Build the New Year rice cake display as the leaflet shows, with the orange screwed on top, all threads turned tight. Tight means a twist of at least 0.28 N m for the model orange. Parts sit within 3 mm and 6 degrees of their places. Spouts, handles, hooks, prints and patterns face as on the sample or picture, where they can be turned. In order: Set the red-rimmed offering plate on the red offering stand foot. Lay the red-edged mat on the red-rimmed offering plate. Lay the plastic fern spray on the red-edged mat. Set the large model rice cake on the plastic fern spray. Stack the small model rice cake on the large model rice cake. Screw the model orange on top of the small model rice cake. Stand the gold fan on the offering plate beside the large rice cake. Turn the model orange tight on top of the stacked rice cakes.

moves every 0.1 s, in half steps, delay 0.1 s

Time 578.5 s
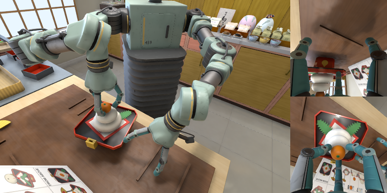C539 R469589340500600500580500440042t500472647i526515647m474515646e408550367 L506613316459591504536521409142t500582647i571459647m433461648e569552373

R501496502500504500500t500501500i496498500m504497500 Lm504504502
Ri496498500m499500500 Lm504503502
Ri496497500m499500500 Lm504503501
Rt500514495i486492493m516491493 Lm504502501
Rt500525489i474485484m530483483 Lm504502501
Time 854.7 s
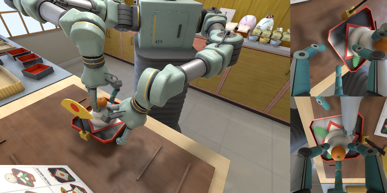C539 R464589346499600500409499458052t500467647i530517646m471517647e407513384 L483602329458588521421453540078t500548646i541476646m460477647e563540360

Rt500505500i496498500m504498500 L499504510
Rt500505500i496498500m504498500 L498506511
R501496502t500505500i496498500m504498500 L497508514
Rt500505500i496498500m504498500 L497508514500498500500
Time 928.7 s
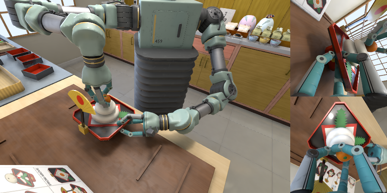C539 R463590347499600499593500462026t500487640i511483634m494529641e404527384 L481611338401512498488401500000t500512644i505496647m496496646e595598382

R508502505500532500500t498516491i475513489m520457474
R507502503500524500500t498517491m519456474
Rt498517490i475514488m519455473
R505500504t499516491i474515488m519453472
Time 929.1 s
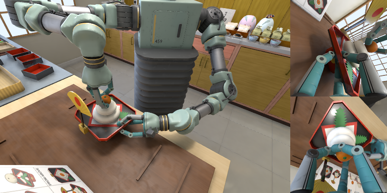C539 R464590348499600500586501449026t500487641i511483634m494529641e404526384 L481612337401512498488401500000t500512644i505496647m495496646e595598382

Rt499516491m518452472
Rt499516491i474516488m517451472
Rt499516491i474517488m516449472
R502496503t499516491i473517488m515448472
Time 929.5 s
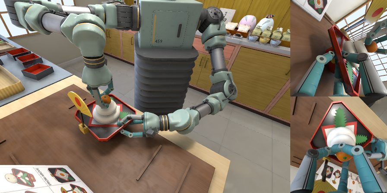C539 R463590348499600500585501448026t500487641i511483634m493529642e404526384 L481612337401512498488401500000t500512644i505496647m495496646e595597381

hold
Rt499515491i473518487m516447471
R504498502i472518486m516447470
hold
R502496503500500500500
Ri471518485 Lm532520466
Li465522462m531520466
hold
R504496502t500514491i473515485m517450471
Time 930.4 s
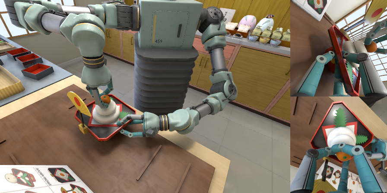C539 R463590348499600500585501448026t500487641i511483634m494529642e404526384 L481611337401512498488401500000t500512644i505496647m496496646e595597381

R507496503t500506497i488504493m517471484
R508498502t500499500i501501500m499500500 Li464522462
Rt500498500i503502500m499502500 Lm532520467
R508498502t500498499i505503501m497503500
Rt500497500i505503502m497502500
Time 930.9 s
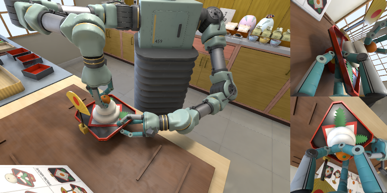C539 R463590348499600500585501448028t500484642i512483633m493529642e404526384 L481611337401512498488401500000t500512644i505496647m496496645e595597381

R507500503t500489502i515513508m487499502 Li463522462
Rt500477503i527528513m478499503
Rt500482503i532539514m479494504
Ri535544513m487494502
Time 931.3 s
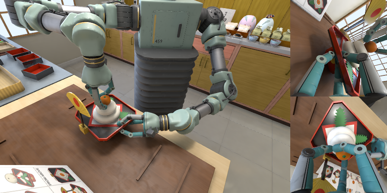C539 R463590348499600500585501448040t500472644i516486633m481529644e404526384 L481611337401512498488401500000t500512644i505496647m496496645e595597381

Rt500499501i529550509m493493501
Ri517536500 Li463523461
Rt500499501i494502501
Ri486486501m499499500
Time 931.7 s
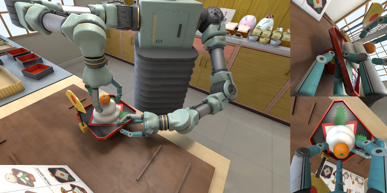C539 R464590348499600500585501448076t500462646i550536646m467521646e404526384 L481611337401512498488401500000t500512644i505496647m496496645e595598381

Rt500499500i484482501
Ri490489500
hold
hold
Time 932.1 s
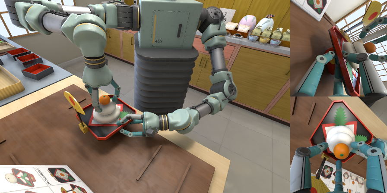C539 R464590348499600500585501448064t500461647i536521647m467520646e404526384 L481611337401512498488401500000t500512644i505496647m496496645e595597381

hold
R501496502
R501494502
hold
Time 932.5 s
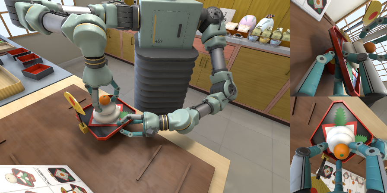C539 R464590348499600500585501448062t500461646i534520647m467520646e404526384 L481611337401512498488401500000t500512644i505496647m496496645e595597381

R502494503
R502494503
R502492503
hold
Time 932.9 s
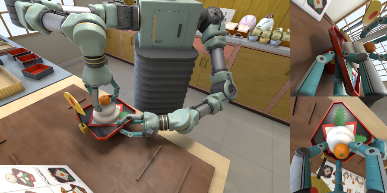C539 R464590348499600500585501448062t500461646i534520647m467520646e404526384 L481611337401512498488401500000t500512644i505496647m496496645e595597381

hold
R501494502
hold
R503494501
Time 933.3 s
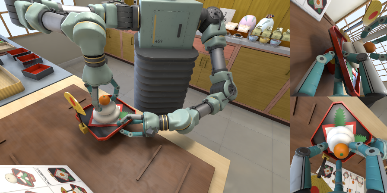C539 R464589348499600500585501448062t500461646i534520647m467520646e404525384 L481611337401512498488401500000t500512644i505496647m496496645e595597381

hold
hold
hold
hold
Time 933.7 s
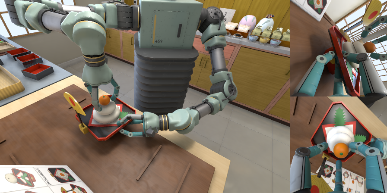C539 R464589348499600500585501448062t500461646i534520647m467520646e404525384 L481611337401512498488401500000t500512644i505496647m496496645e595597381

hold
hold
R501498502
R501500502
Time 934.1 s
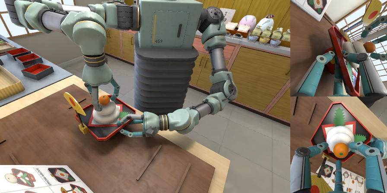C539 R464589348499600500585501448062t500461646i534520647m467520646e404525384 L481611337401512498488401500000t500512644i505496647m496496645e595597381

hold
hold
hold
R503498505t500501500i498499500m501499500
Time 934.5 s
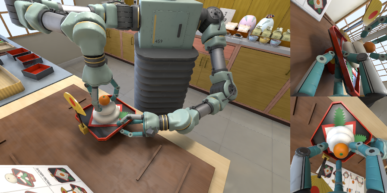C539 R464589348499600500585501448062t500461646i534520647m467520646e404525384 L481611337401512498488401500000t500512644i505496647m496496645e595597381

Rt500505500i495497500m503497500
R507498507
R509498506t500505500i495497500m504498500
R510498508t500501500i499499499m501500500
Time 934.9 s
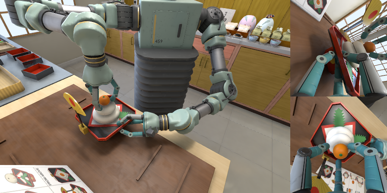C539 R464589348499600500585501448054t500465646i530517647m469518646e404525384 L481611337401512497488401500000t500512644i505496647m496496645e595597381

R509498506499504498500t500507498i491495497m508495498
R506498506499520498500t500501500i499499500m502499500
R505498504499540498500t500505498i493496498m507496498
R502496503500570500500t500498501i503502501m498501501
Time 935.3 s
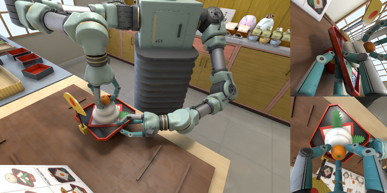C539 R465590349500600500582500443044t500470646i525515646m474515645e405525383 L481611337401512497488401500000t500512644i505496647m496496645e595597381

R504496502500596500500m498501501
R501496502500614500500
R501498502499620498500
R501498502499622498500
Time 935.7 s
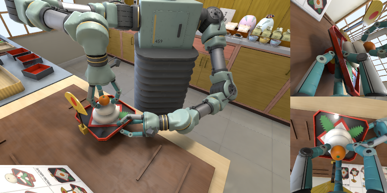C539 R466590349499600500544500410047t500468646i527516646m473516646e405522383 L481611337401512497488401500000t500512644i505496647m496496645e595597381

R501496502499622498500
R501496502500622500500
R501496502500622500500
R502496503500622500500
